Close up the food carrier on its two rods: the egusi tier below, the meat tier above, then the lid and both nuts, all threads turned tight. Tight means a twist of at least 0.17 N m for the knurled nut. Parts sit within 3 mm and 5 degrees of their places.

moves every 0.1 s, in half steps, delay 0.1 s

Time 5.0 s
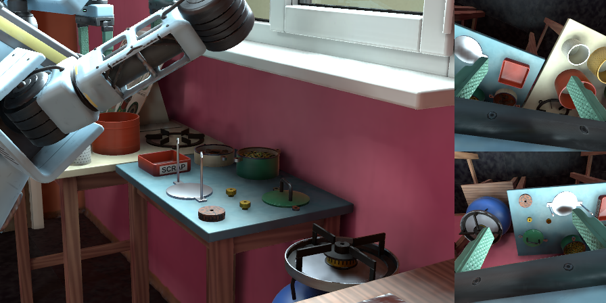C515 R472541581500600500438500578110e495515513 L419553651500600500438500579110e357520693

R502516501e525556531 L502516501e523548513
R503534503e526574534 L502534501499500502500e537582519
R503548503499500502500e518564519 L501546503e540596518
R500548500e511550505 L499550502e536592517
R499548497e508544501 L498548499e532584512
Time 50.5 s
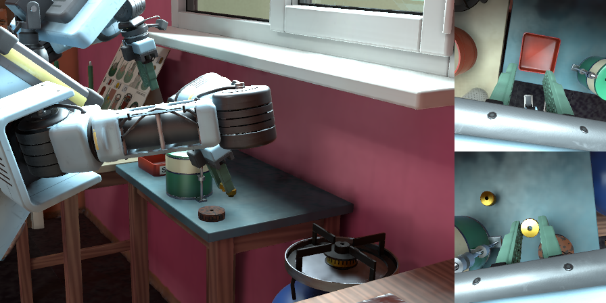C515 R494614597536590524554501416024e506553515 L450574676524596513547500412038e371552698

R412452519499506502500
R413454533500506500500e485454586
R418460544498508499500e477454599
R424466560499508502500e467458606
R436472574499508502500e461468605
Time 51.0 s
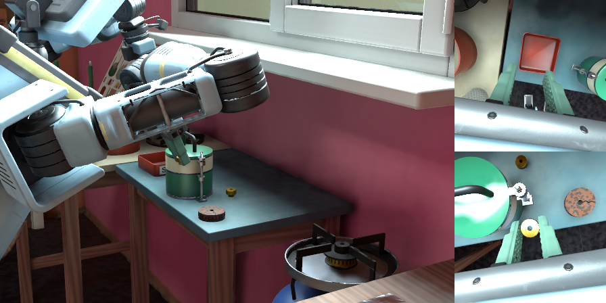C515 R471602606537590521549500413024e501542540 L450574676524596513547500412038e371552698

R456476588500506500500e461480596
R476478597502504501500e463490582
R495484597502502501500
R510490590
R513494568
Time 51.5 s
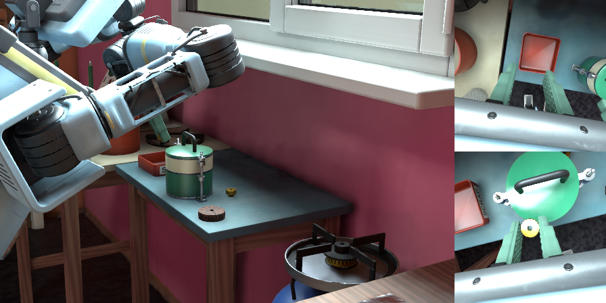C515 R463596630537591519545500411024e491539562 L450574676524596513547500412038e371552698

R510496546
R507498523
R504500506
R502500501500502500500
hold
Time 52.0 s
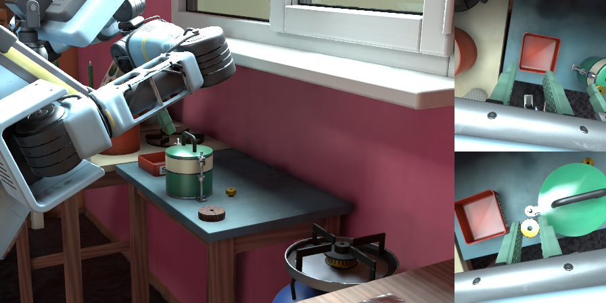C515 R465595639537591520545501411024e489540565 L450574676524596513547500412038e371552698

R500500500500500500500
hold
R510500502
R519502506
R524502511
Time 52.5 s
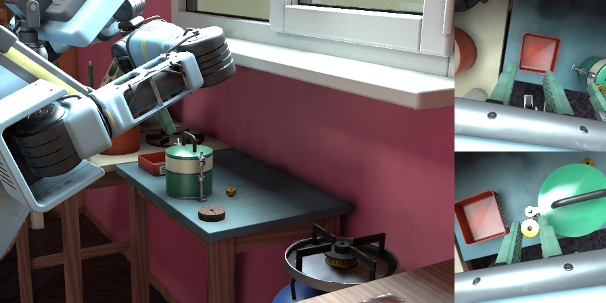C515 R466595639538591519545501410024e489541565 L450574676524596513547500412038e371552698

R524502511
R516506507
R509508504
hold
R500502500
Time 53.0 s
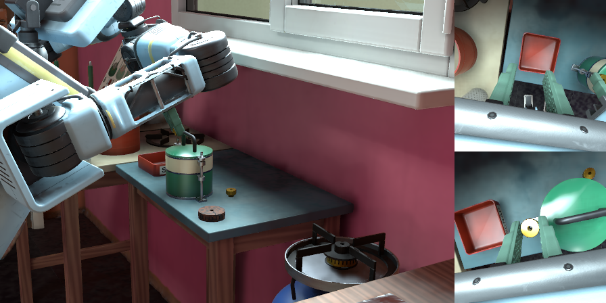C515 R470597641537591519545500411024e490542565 L450574676524596513547500412038e371552698

hold
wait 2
R500502500
R498504499
R498506499
R497506501
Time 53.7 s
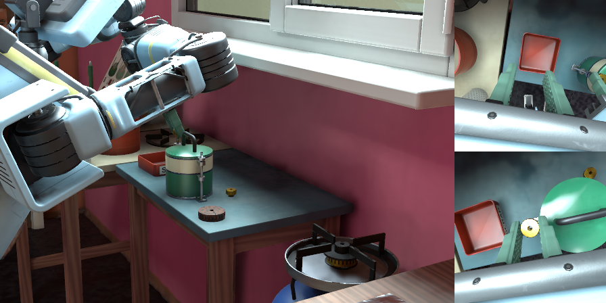C515 R470598641538591519545501411024e490543565 L450574676524596513547500412038e371552698

R499508502
R500508500
R500508500
R500508500
R500510500
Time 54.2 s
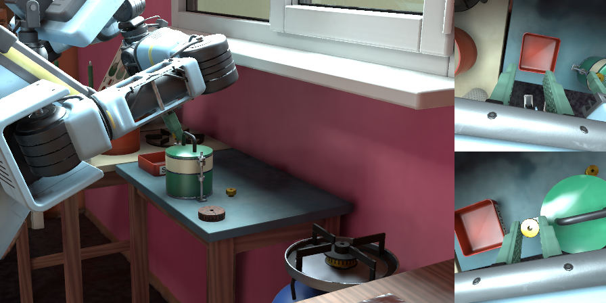C515 R470600641538591519545501410024e490543565 L450574676524596513547500412038e371552698

R500510500
R500510500
R500500500
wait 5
R500500500500500500511
hold
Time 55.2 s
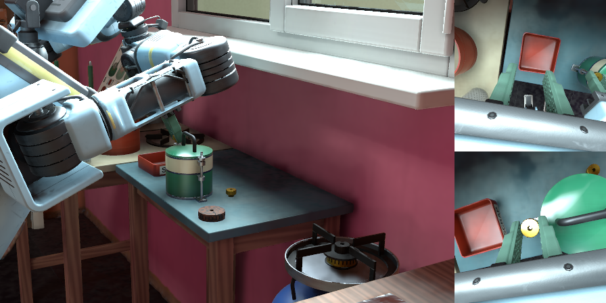C515 R470601641538591519545500411024e490544566 L450574676524596513547500412038e371552698

hold
hold
R500496500
R500480500
R499462497
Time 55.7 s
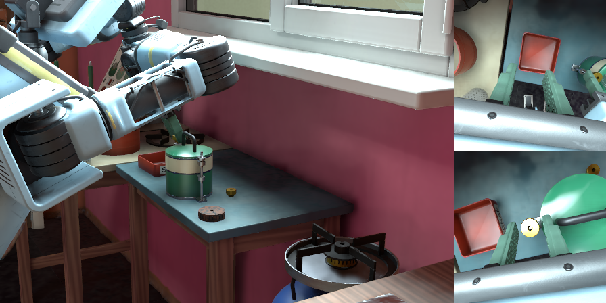C515 R470599641538591519545500411035e490543565 L450574676524596513547500412038e371552698

R495448491502500495500
R502444481508498488505
R534456463513486482500
R567478449517474477500
R586496447519468478500e554510382
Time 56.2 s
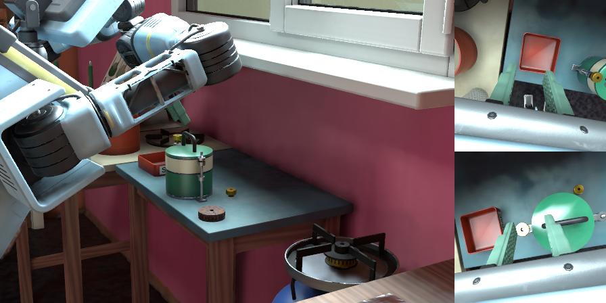C515 R474588635545584529551502414040e492538558 L449574676525596513547500412038e371552698

R589508448517464477500e553528370
R588516452517460477500e545544362
R581526458516456479500e534558364
R564534470507448485500e519556381
R543544478493440490500e506540406
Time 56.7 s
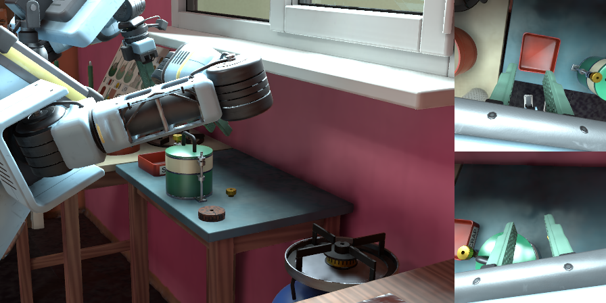C515 R499593622541568561583500445040e505550517 L450574676525596513547500412038e371552698

R525546487485438495500e498516437
R513544495480442500500e497504472
R505544498478444499500
R500548500478442499500
R497554501476440500500
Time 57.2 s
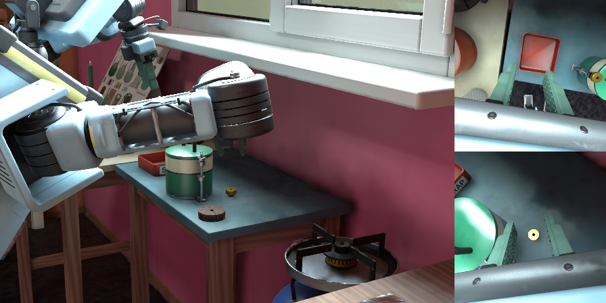C515 R502605620510578562599493492040e505553509 L450574676524596513547500412038e371552698

R497556503476436500500e511542538
R497558501474432499500e513556550
R496554498478440499500
R496542498483454499500
R498524499489472499500
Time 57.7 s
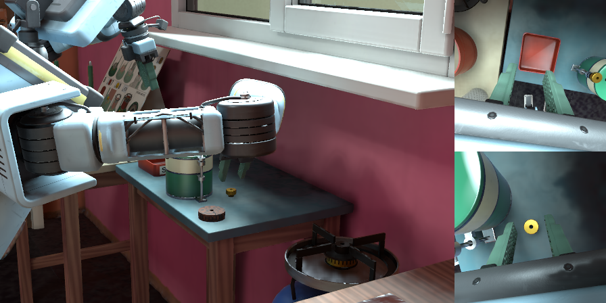C515 R502619620479589541588499548040e508563520 L450574676524596513547500412038e371552698

R500510500496488500500
hold
hold
hold
R500506500
R498514499
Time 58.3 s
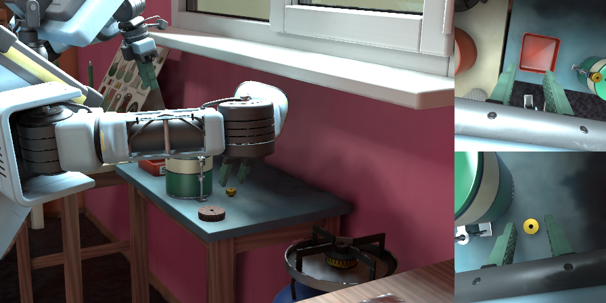C515 R502622620476590536583500555040e508565524 L450574676524596513547500412038e371552698

R499520497
R501520498499500497500
R502520501
R499516502500500500500
R500510500
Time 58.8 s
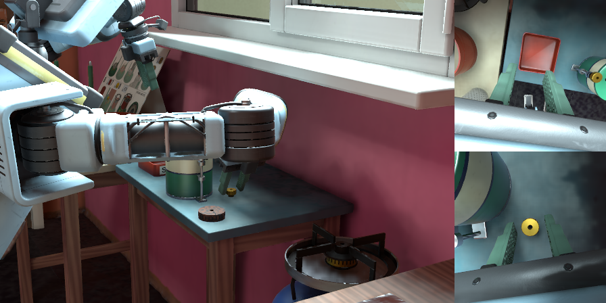C515 R502627620477591535583500555040e508567524 L450574676524596513547500412038e371552698

hold
hold
R500498500500500500460
hold
hold
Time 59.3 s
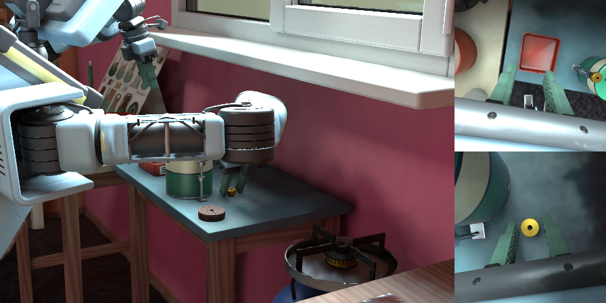C515 R501627620477591535583500555027e508567524 L450574676524596513547500412038e371552698

hold
hold
hold
R499484497
R498464490500504500500
R493446477500528500500
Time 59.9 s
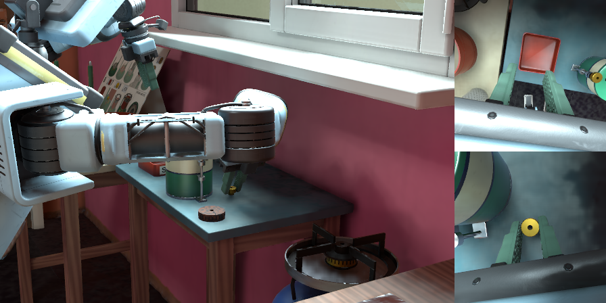C515 R501625619477591535583500555023e508567524 L450574676524596513547500412038e371552698

R488434464500556500500e493450442
R482424452500568500500e489442433 Le500502500
R477420450499570502500e484446438
R471420454499570502500e483448451
R463426461499568502500e486460472
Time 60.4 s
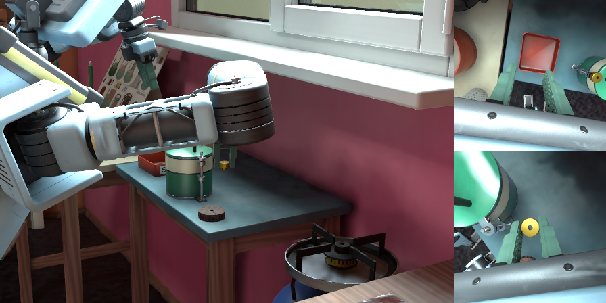C515 R496603607502591542600499498023e504552507 L450574676524596513547500412038e371552698

R451444478499568502500e494472508
R444468497499566502500e502482543
R451486511499552502500e505486557
R465498515499536502500e500482553
R481500509502520501500e498486530
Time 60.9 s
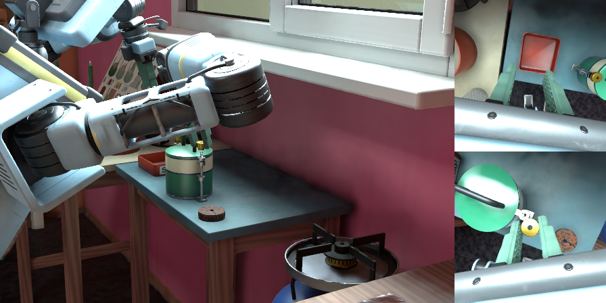C515 R485595605521591536587500451023e504547513 L450574676524596513547500412038e371552698

hold
R500500500
hold
hold
hold
R508502512
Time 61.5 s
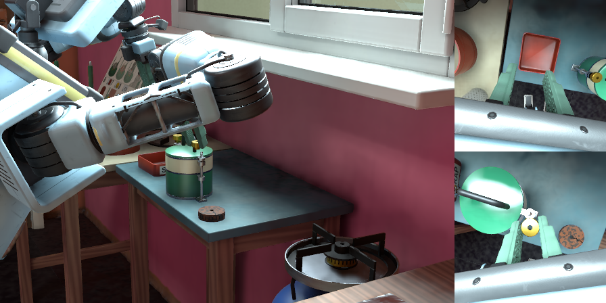C515 R483595606523590536584500446023e504545517 L450574676524596513547500412038e371552698

R513506524
R512510521
R508510512
hold
hold
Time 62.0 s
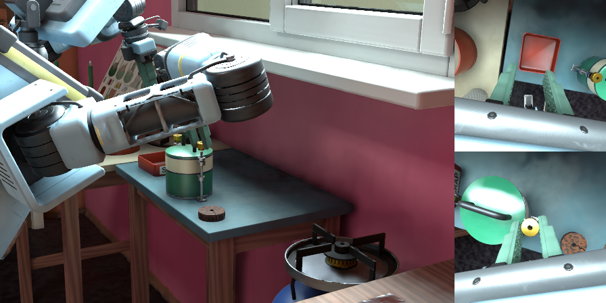C515 R485597610523590536584500446023e504546520 L450574676524596513547500412038e371552698

R500500500
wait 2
R500502500
R500504500
R500506500
R500506500
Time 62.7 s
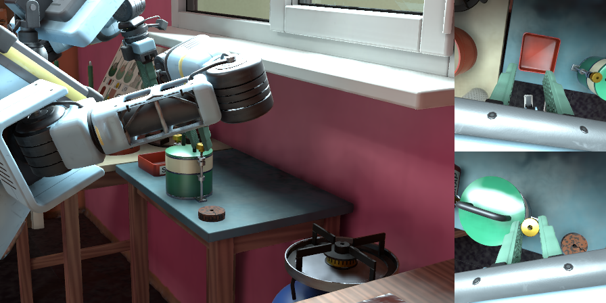C515 R485598610523590536584500446023e505547520 L450574676524596513547500412038e371552698

R500506500
R500508500
R500508500
R500508500
R500510500
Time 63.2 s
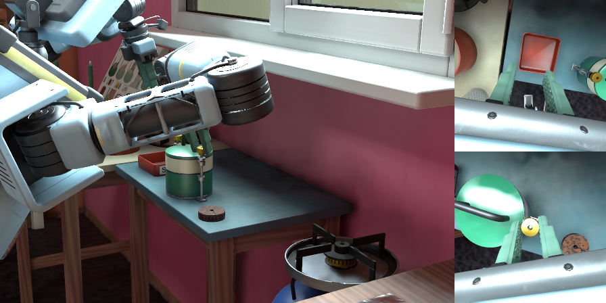C515 R485600610523590536584500446023e505548520 L450574676524596513547500412038e371552698

R500510500
R500500500
hold
hold
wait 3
R500500500500500500511
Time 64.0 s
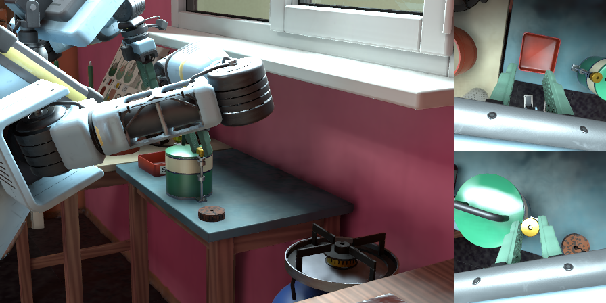C515 R485600610523590536584500446023e505548520 L450574676524596513547500412038e371552698

hold
hold
hold
R500500500497500503500 L502502496500496500500
R500500500488500508500 L508510486497480503500e513480491
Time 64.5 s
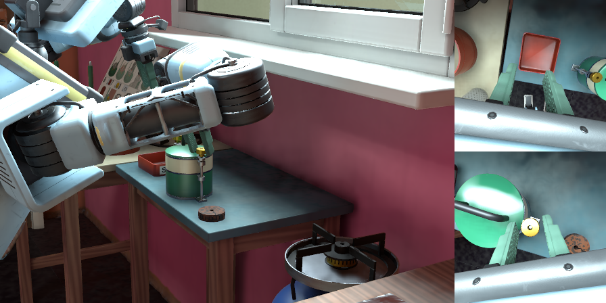C515 R485600610523591536584500446034e505548520 L450574676524596513547500412038e371552698

R502502501479500512500 L515518472495462506500e525470483
R500502500475500515500 L524526456494440508500
R498500499475500515500 L531536442491424509500
R498500499477500516500 L535538437488420508500e569494463
R499502497477500516500 L533538436487418505500e559484461
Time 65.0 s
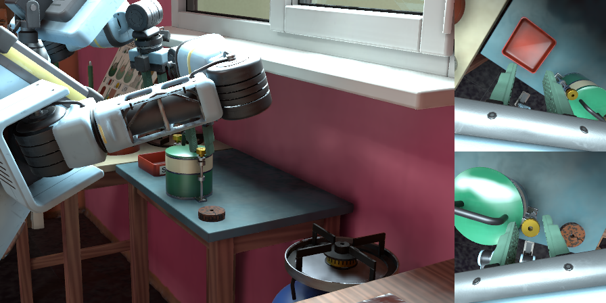C515 R485600610511598517584500446034e504547527 L456581665510598515584500446038e382548693

R499502497475500515500 L534536434486416502500e556484459
R498500499478500514500 L536538435486416502500e549500465
R500500500487500509500 L536538435485418500500e548508467
L535536437486424498500
L529528450490440498500
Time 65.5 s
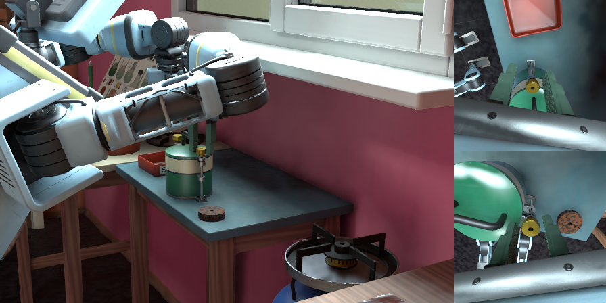C515 R485601610499600500584501446034e504547535 L466592646499600503596500527038e399548681

L520520465493456497500
L509510484496478498500
L502502496498494499500
hold
hold
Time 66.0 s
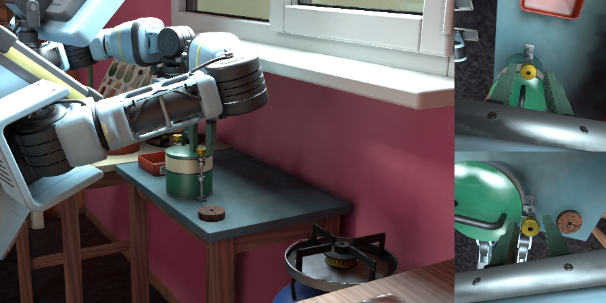C515 R485600610499600500584500446034e504547535 L469595641500600500589500546038e402549679

L502504496500500500496
L501510492
L501516494
L501518498
L500516500
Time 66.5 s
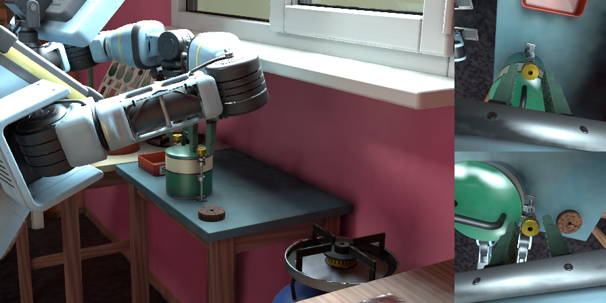C515 R485600610499600500584500446034e504547535 L469598640500600500589500546034e403551679

R500500500500500500485 L500514500500502500485
R498500499500502500500 L500508500500504500500
R498502499500510500500 L500506500500510500500
R498504499500538500500 L500506500500538500500e499504502
R498504499500568500500 L500506500500568500500
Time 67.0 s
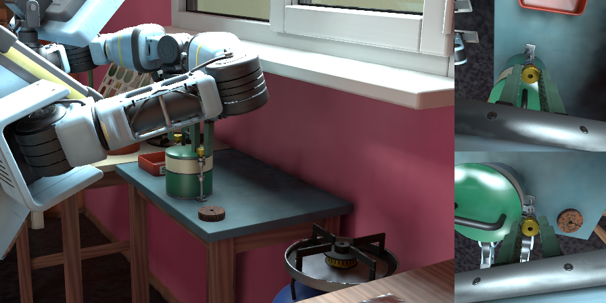C515 R485600610500600500576500435024e503547535 L469599640500600500594500534024e403552679

R498504499500584500495 L500506500500584500500
R498504499499590502500e495482498 L502506501500588500500e502508501
R498504499499590502500 L502506501500590500500
R498504499499590502500 L502506501500590500500
R498504499499590502500 L502506501500590500500
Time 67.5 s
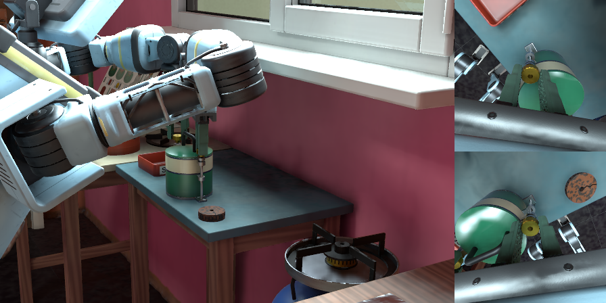C515 R485600610500600500514500401024e502543534 L469599640500600500593500463024e403554680

R498504499499590502500 L502506501500592500500e502510501
R498504499499590502500 L502506501500592500500
R498504499499582502510 L502506501500584500510
R497504501499550502507 L502506501500550500507
R500502500500508500500 L502506501500508500500e500498500
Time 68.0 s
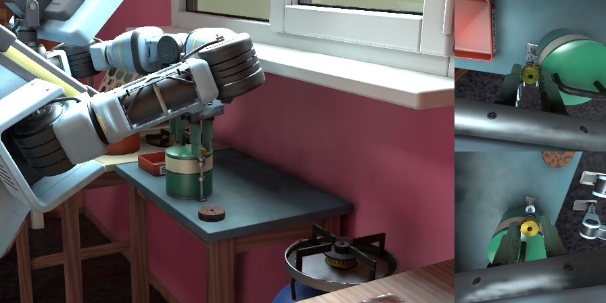C515 R485601609500600500440500420032e501540534 L469600640500600500539500408033e403557680

R500500500500462500500e501500498 L500500500500456500500e499488502
R500498500500428500500 L500498500500414500500
R500498500500412500500 L501498498500396500500
R500502500500408500500 L500500500500392500500e498488499
R500502500500406500500e505514498 L500500500500390500500
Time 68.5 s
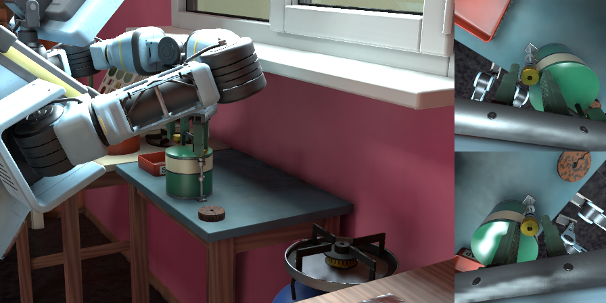C515 R485601610500600500496500400031e502543534 L469600640500600500590500457031e403555680

R500500500501406498500 L500498500500390500500
R500498500501408498500 L500498500500390500500
R500502500500406500500 L500502500500388500500e500484496
R502500501500406500500 L500500500500390500500
R500500500500412500488 L500498500500398500488
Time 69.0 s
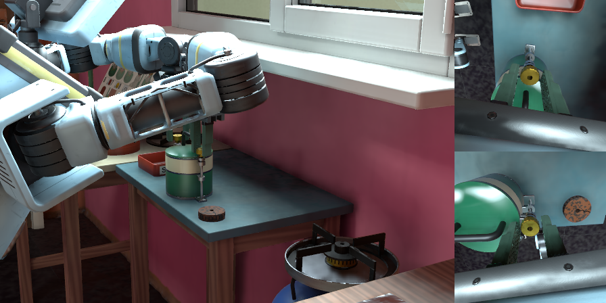C515 R485601610500600500569500428031e503546534 L469600640500600500588500548031e403552679

R500500500500448500500 L500500500500438500500
R500500500500492500500 L500500500500488500500
R500500500500546500500e496486498 L500500500500544500500e500502500
R500500500500586500500 L500500500500586500500
R500500500500604500500 L500502500500604500500
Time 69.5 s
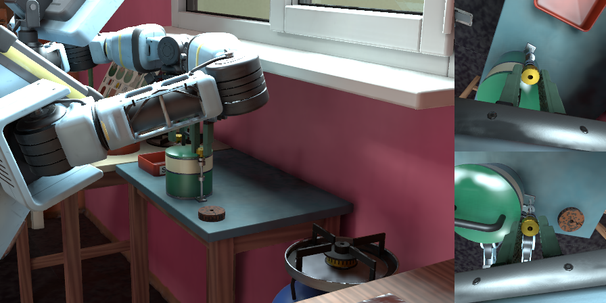C515 R485601609500600500575500434024e504547535 L469600640500600500580500560024e402551679

R500500500500610500500e494482499 L500502500500610500500e502510501
R500500500500610500500 L500502500500610500500
R500500500500610500500 L502502501500610500500
R500500500500610500500e492478499 L502502501500610500500e501510498
R500500500502610501500 L502502501500610500500
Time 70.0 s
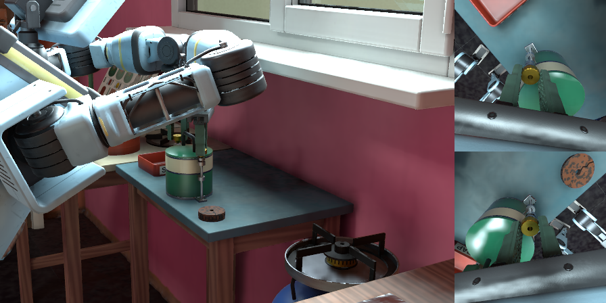C515 R485601610501600500470500404024e501541535 L469600640500600500587500451024e403555680

R500500500502608501500 L502502501500610500500
R500500500499602502510e492480499 L502502501500602500510e502508501
R500500500499562502507 L502502501500560500507
R500500500500510500500 L500500500500510500500
R500500500501456498500 L501500498500456500500
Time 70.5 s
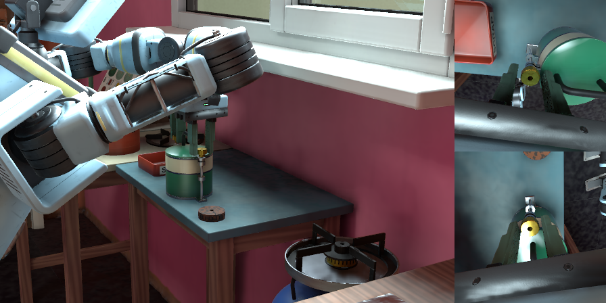C515 R485601610500600500417500444031e500538534 L469600640500600500538500407034e404556680

R500500500500416500500 L500500500500416500500
R501500498500396500500 L500500500500396500500e498490499
R500500500500390500500 L500500500500390500500
R500500500500388500500 L500500500501390498500e498486499
R500502500500388500500e504514500 L500500500500390500500
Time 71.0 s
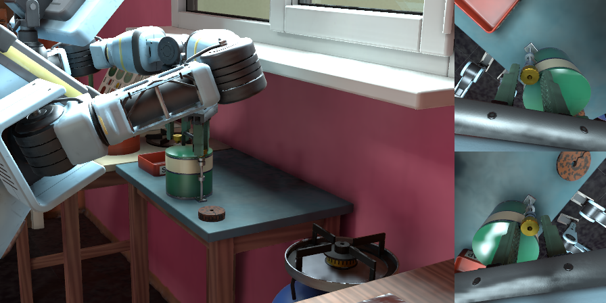C515 R485601610500600500487500401031e502542534 L469600640500600500594500466031e403555680

R500500500501390498500 L500498500500390500500
R500498500501390498500 L500498500500388500500e500484496
R500502500500390500500 L500500500500388500500
R500500500500398500488 L500500500500398500488
R500502500500440500500 L500502500500440500500
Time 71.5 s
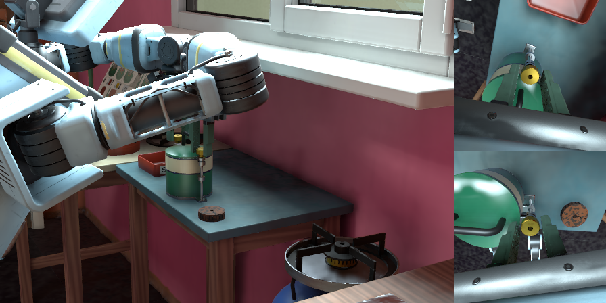C515 R485601610500600500584500445028e504548535 L469600640500600500571500571026e402551679

R500500500500490500500 L500500500500490500500
R500500500500544500500 L500500500500544500500e500500500
R500500500500584500500 L500500500500584500500
R500500500500604500500e494480499 L500500500500604500500
R500500500500610500500 L500500500500610500500e501508503
